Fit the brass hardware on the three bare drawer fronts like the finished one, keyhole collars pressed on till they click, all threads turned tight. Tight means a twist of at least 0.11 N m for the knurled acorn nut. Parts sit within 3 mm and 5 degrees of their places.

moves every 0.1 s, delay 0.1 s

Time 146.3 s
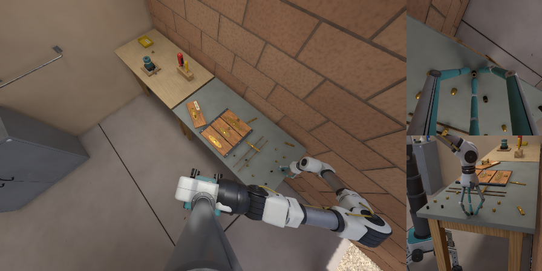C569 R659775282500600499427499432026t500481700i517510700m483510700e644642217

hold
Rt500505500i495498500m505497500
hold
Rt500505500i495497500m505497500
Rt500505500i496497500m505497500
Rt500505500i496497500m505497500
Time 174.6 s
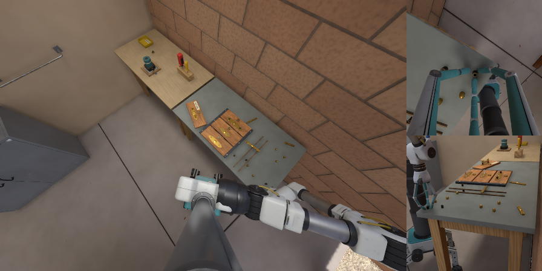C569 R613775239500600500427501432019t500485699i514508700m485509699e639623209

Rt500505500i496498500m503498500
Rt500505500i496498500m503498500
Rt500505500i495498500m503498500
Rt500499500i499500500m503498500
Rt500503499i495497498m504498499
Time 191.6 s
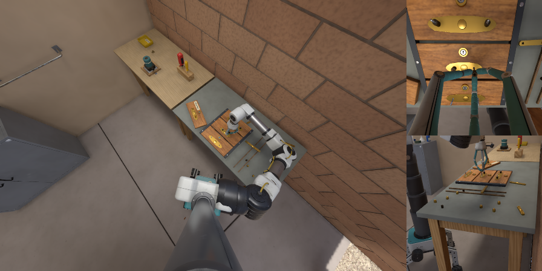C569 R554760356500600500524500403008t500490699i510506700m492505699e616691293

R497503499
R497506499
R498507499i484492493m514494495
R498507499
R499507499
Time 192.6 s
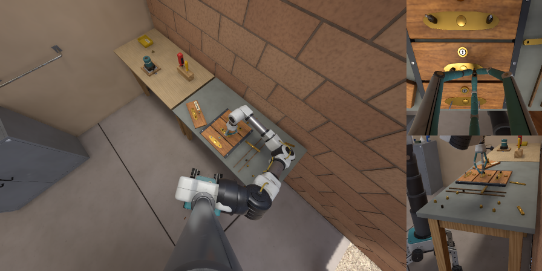C569 R553765356500600500524500403008t500490699i510506700m492505700e615693292

R499507499
R499507499
R499507499
R499506499
R499505500
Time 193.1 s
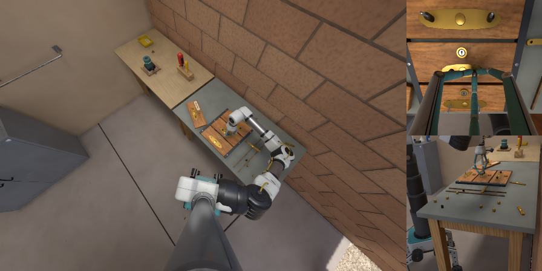C569 R553768356500600500524500403008t500490699i510506700m492505700e615694292

hold
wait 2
R498499499
hold
hold
Rt501508497i485492493m513494494
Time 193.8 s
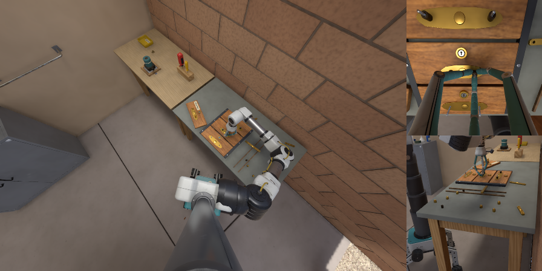C569 R553770356500600500524500403008t500490699i510506700m492505700e615694292

Rt500504499i493496497m506497498
Rt500499500i500500501m500501500
Ri501500500m499501500
Rt500498500i501501500m499501500
Rt500498500i501501499m498501500
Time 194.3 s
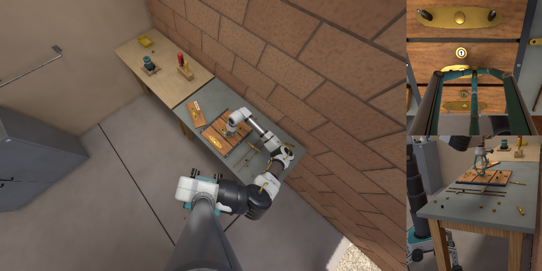C569 R553770356500600500524500403011t500488699i511507700m490506700e615694292

Rt500497500i502501500m498501500
Rt500496500i503501500m495502500
hold
hold
hold
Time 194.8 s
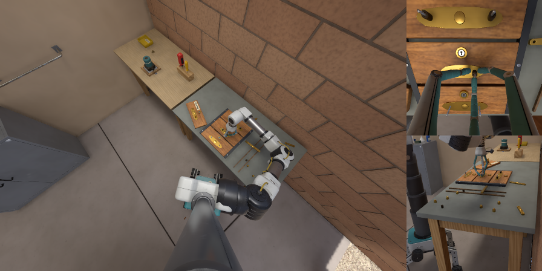C569 R553770356500600500524500403021t500483699i515509700m485509700e615694292

hold
R499491499t500497501i502501500m498501500
R500483498
R504472493t500498500
R510466483
R521469466500501500500
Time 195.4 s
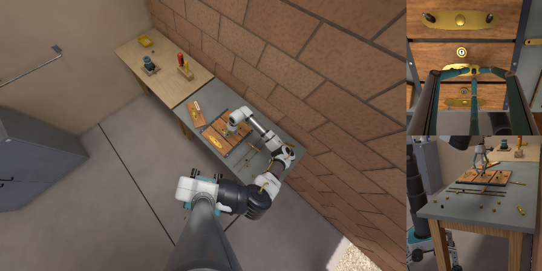C569 R554763354500600500524500403026t500481699i517510700m483510700e617692291

R533475450
R541484437
R545490431
R546495428
R546498428
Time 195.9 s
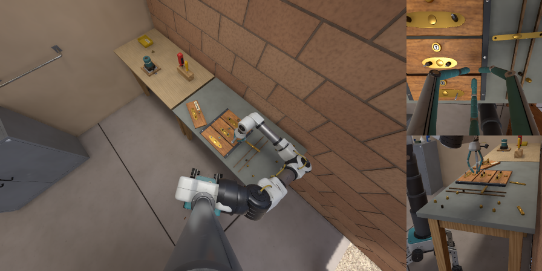C569 R569757333500600501523501403026t500480699i517510700m483510700e633685271

R546500428
R546502427
R546504427499500500500
R546505427
R546506428
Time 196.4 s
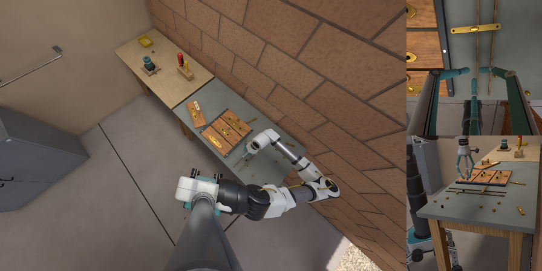C569 R587759307500600501523501403026t500480699i517510700m483510700e645670241

R546506428
R546507429
R546508429
R545509429e485429444
R545510430e481435451
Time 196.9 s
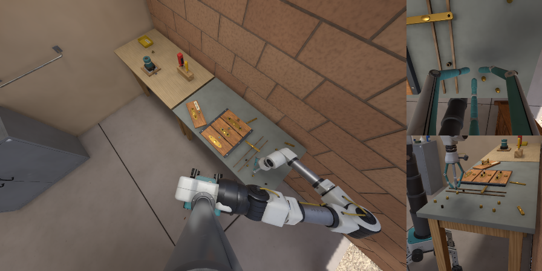C569 R605762280500600500523500403026t500480699i517510700m483510700e645644215

R541511435500501500500
R537511443
R529510455
R522509466
R514507477
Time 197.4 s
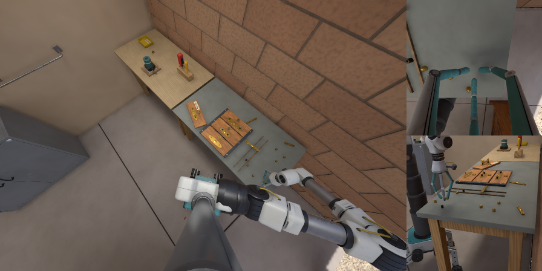C569 R619766260500600500522500402026t500480699i517510700m483510700e639627204

R508506486
R503504492
hold
hold
hold
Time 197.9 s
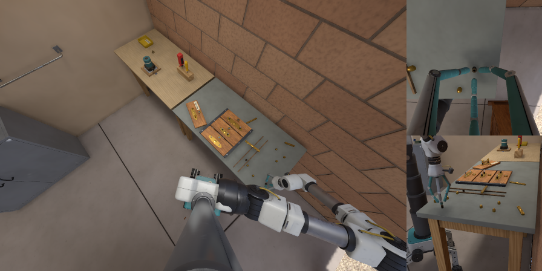C569 R621768256500600500522500402026t500480699i517510700m483510700e638626203

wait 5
R498499501
hold
hold
hold
R498503501
R498508501
R499513501
R499515501
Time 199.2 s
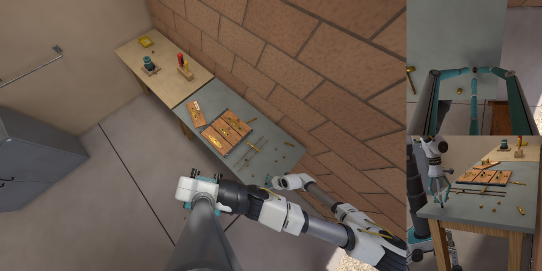C569 R621770257500600500522500402026t500480699i517510700m483510700e638627204

R499513500
R498511500
R499508499
hold
hold
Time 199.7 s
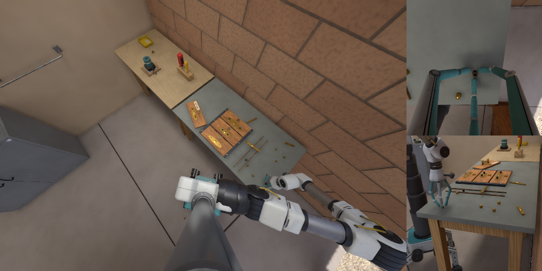C569 R621775257500600500522500402026t500480699i517510700m483510700e640631206

R498501500
hold
hold
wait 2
Rt500505500i495497500m505497500
hold
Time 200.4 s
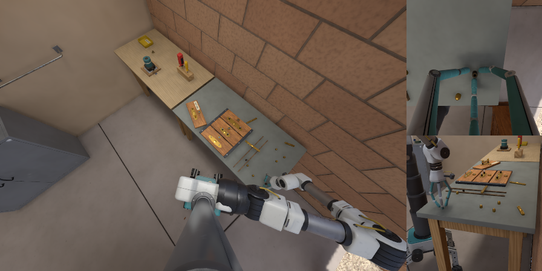C569 R621775257500600500522500402026t500481699i516510700m483510700e640631206

Rt500505500i495497499m505497499
Rt500505500i495497499m506497499
Rt500505500i495497500m505497500
Rt500505500m500500501
Rt500503499i496498498m504497498
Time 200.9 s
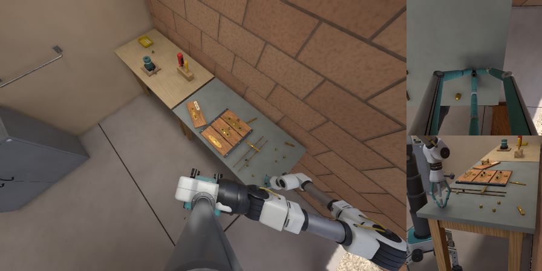C569 R621775257500600500522500402011t500488700i510506700m490506700e640631206

Rt500507497i491495495m510494495
Rt500508496i489493494m513492494
Rm512493495
Rt500509497i490493496
hold
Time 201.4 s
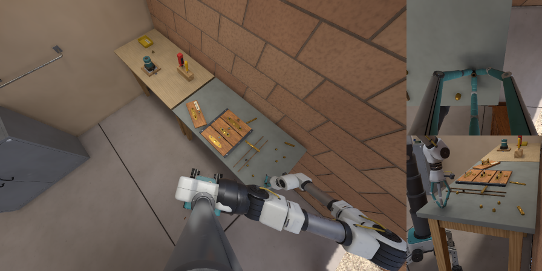C569 R621775257500600500522500402008t500489699i508505699m491505699e640631206

hold
R494494504t500510497i489493496
R488490509m512492495
R479486518i489492495
R469484527
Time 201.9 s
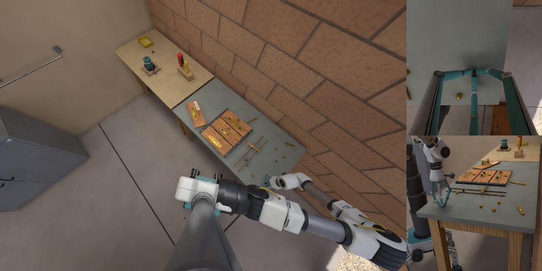C569 R620774258500600500522500402008t500489699i509506699m491506699e640631207

R457482538
R448482546
R441482552
R438483555499499499500
R436483556
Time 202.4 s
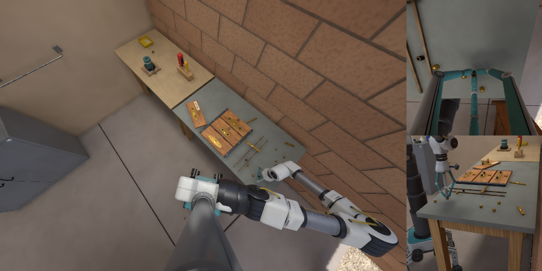C569 R603768273500600500522500402008t500489699i509505699m491505699e645646216

R436484557
R436485557
R436486556e491564575
R436487556501500500500
R436487556
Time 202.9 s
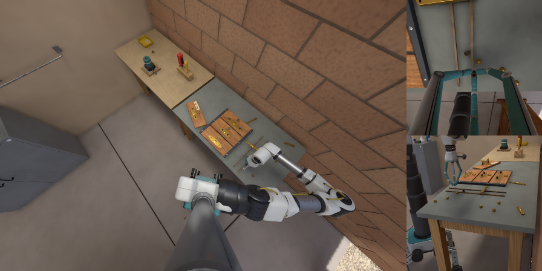C569 R579763294500600499523499403008t500489699i509505699m491505699e644673243

R436488556
R436489557
R435490557
R435490557
R435491556
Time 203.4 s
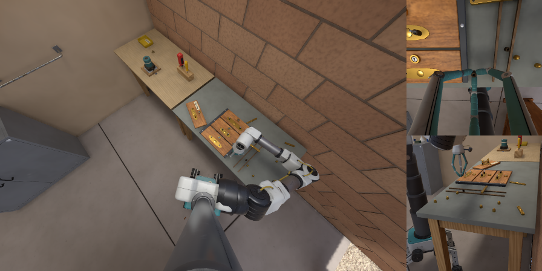C569 R555759316500600499523499403008t500489699i509505699m491505699e629690274

R435492555
R435494555t500510496i489491495m512491494
R436496555
R441499551
R448501545
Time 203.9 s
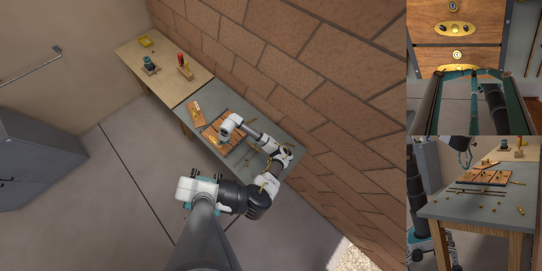C569 R534757335500600499523499403008t500489699i509505699m491505699e611696295

R459504534501499500500i489493495m510491495
R469506526
R480508516
R488507509
R494505504
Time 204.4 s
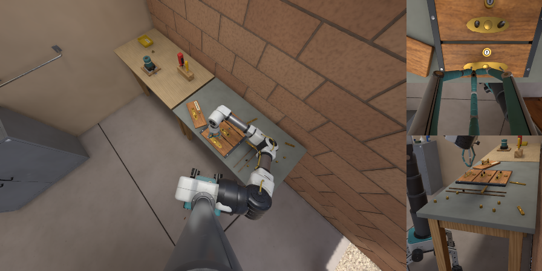C569 R519759349501600499524499403008t500488699i509505699m491504699e596697306

hold
hold
hold
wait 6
Ri490491495
R499499498
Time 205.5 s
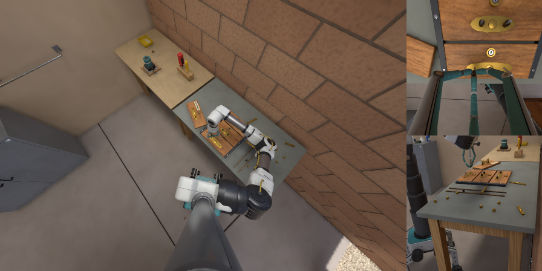C569 R518760349500600500524500403008t500488699i509505699m491504699e595697307

hold
hold
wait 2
R499499498
R500500497
R500501496
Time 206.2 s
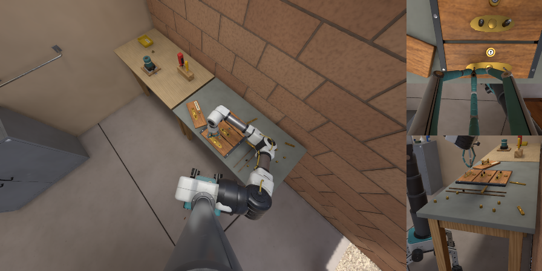C569 R518760349500600500524500403008t500488699i509504699m491504699e595697306

R500504497
R499505498
R499507499i489493496
R499507499
R499507499
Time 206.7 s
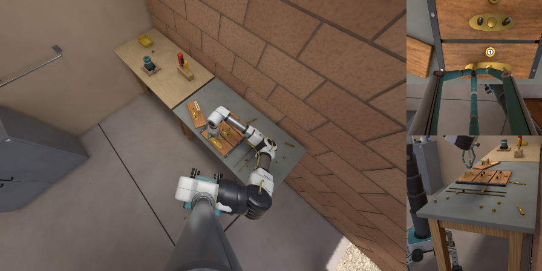C569 R518762348500600500524500403008t500488699i509504699m491504699e595698306

R499507499
R499508499
R499508499
R499507499
R499507499
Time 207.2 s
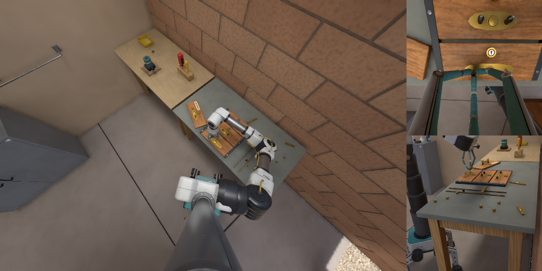C569 R518766348500600500524500403008t500488699i509504699m491504698e595699305

R499507499
R499507499
R499508499
R499507499500501500500
R499505499
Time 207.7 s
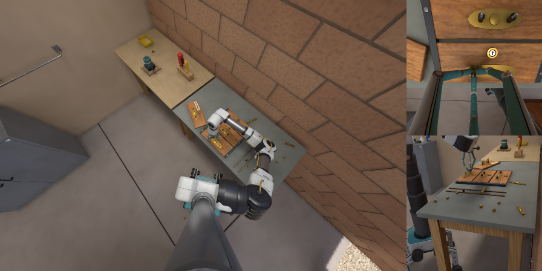C569 R518769348500600500524500403008t500488699i509504699m491504698e595700304

R499503499
Ri490492495m510492496
hold
hold
Rm510493496
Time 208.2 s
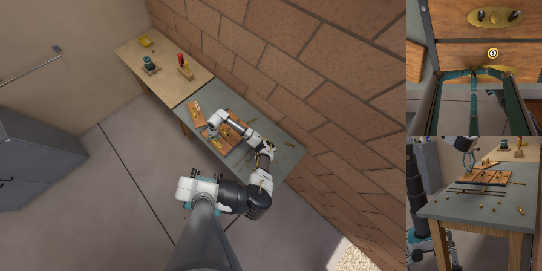C569 R518770348500600500523500403008t500488699i508504699m490504699e595701304

Rt500505499i495496498m505496498
Rt500499500i501500500m500501500
Rm499500500
Rt500499500i501501500m499501500
Rt500498500i502501500m498501500
Rt500497500i502502500m498501500
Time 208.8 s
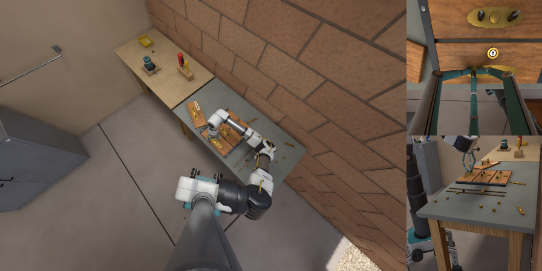C569 R518770348500600500523500403012t500486699i510505699m489505699e595701304

Ri502501500m498501500
Ri503502500m498502500
Rm498502500
Ri502502500
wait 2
R499492499m500501500
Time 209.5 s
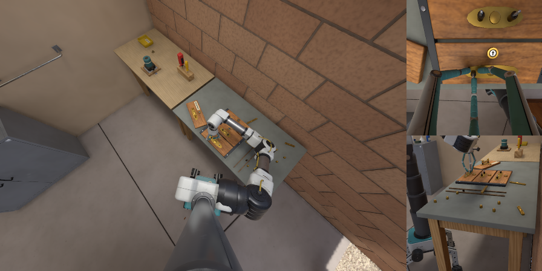C569 R518770348500600500523500403021t500483699i515508699m485508699e595701304

R501484498500499500500
R510475492500496500500
R522472484500494500500
R539475473500491500500
R554480463500489500500
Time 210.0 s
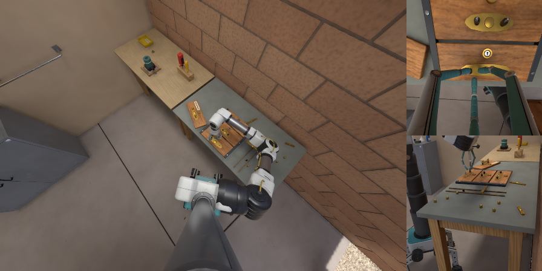C569 R524762345500600500528500404021t500483699i515509699m485509699e602697302

R563487456499487500500
R568493453499486500500
R569498452499485499500
R570501452499485499500
R569504451499486499500
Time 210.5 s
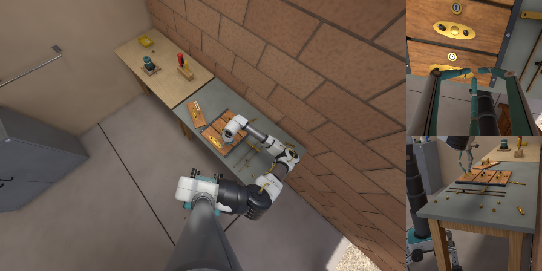C569 R549760329500600500544500410021t500483699i515509699m485509699e624691283

R569505451499486500500
R569508451500486500500
R568509453500486500500
R562510456500487500500
R554511462500489500500
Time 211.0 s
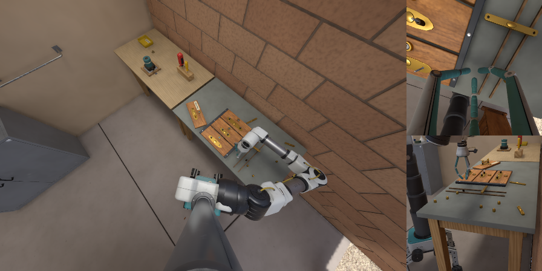C569 R572762313500600500559500419021t500483699i515509699m485509699e639681260

R542510470500491500500
R532510477499493499500
R521508485500495499500
R512507491
R506504495
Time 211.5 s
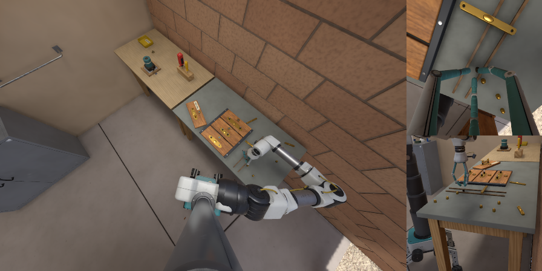C569 R587767303500600500567500426021t500483699i515509699m485509699e645671242

hold
hold
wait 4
R499503500
R499508500500499500500
R499513499
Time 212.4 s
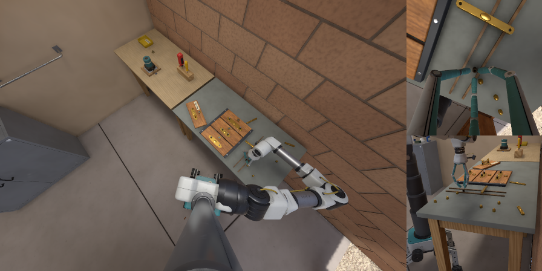C569 R588768303500600500568500426021t500483699i515509699m485509699e645670240

R499515499
R499514499
R499511499
R499508500500500500500
hold
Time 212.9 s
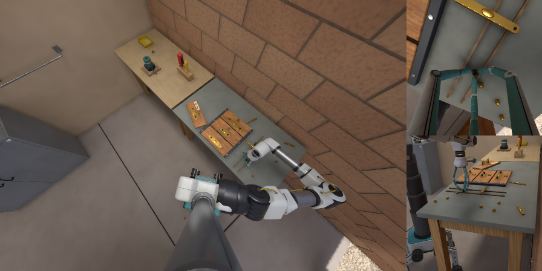C569 R588773302500600500568500427021t500483699i515509699m485509699e644672241

hold
hold
R498500499
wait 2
R499499499
Rt500502500i499499500m502499500
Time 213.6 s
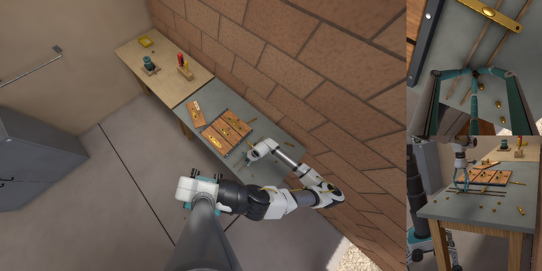C569 R588775303500600500568500427021t500483699i515509699m485509699e644673241

Rt500504500i497498500m504498500
Rt500504500
Rt500504500i497498500m503498500
Rt500504500i497498500m503498500
Rt500504500i497498500m504498500
Rt500501500i499500500m501499500
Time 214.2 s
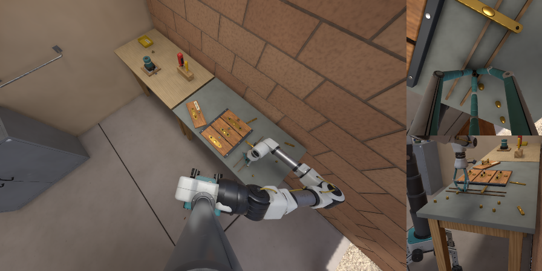C569 R588775302500600500568500427011t500489700i511506699m490506700e644672241

Rt500504498i494497497m506496497
Rt500508497i488493495m511493495
Rt500510496i487492495m514492494
hold
Ri488493495
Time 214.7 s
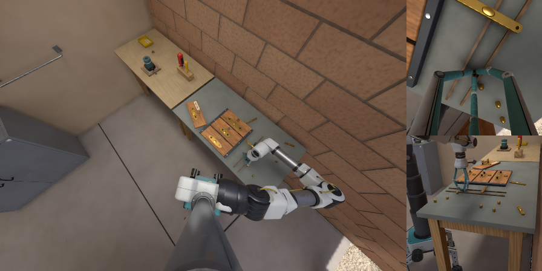C569 R588775302500600500568500427008t500490699i510506699m491505699e644672241

Ri487493495
hold
hold
R494493502
R489487505
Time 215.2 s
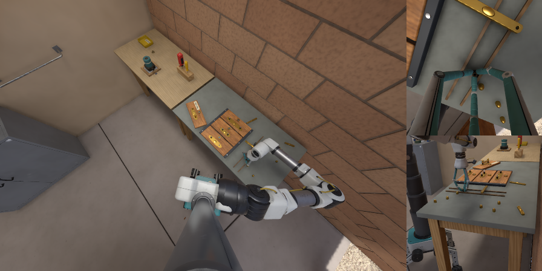C569 R588774303500600499568500427008t500491698i510506699m491505699e644673241

R478481511
R466478518e494511528
R451476526e488520545
R439476532e481527559
R431476537500499500500e473531569
